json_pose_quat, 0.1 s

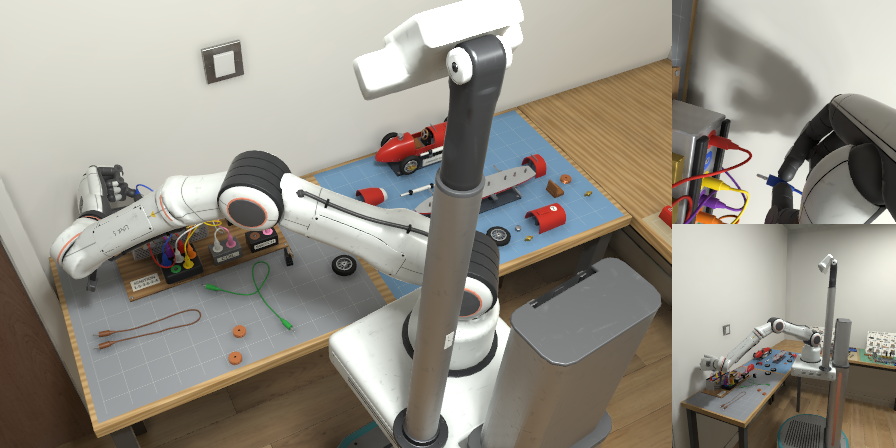R 735 327 169, 31 -87 -38, 95 31 7, 0, tips 25 52 154, 26 78 157, 9 64 89, -15 61 79, -31 59 72. Base. Camera -463 567 1269, 58 -36 -73, -54 -84 -1
{"arm": {"position": [0.735, 0.327, 0.169], "rotation": [0.465, 0.504, 0.662, -0.303], "gripper": 0.000, "thumb": [0.025, 0.052, 0.154], "index": [0.026, 0.078, 0.157], "middle": [0.009, 0.064, 0.089], "ring": [-0.015, 0.061, 0.079], "little": [-0.031, 0.059, 0.072]}, "base": [0.000, 0.000, 0.000]}

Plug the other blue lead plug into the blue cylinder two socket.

{"arm": {"position": [0.735, 0.328, 0.150], "rotation": [0.462, 0.499, 0.664, -0.311], "thumb": [0.025, 0.057, 0.152], "index": [0.027, 0.073, 0.155], "middle": [0.009, 0.064, 0.090], "ring": [-0.015, 0.062, 0.080], "little": [-0.030, 0.059, 0.073]}}
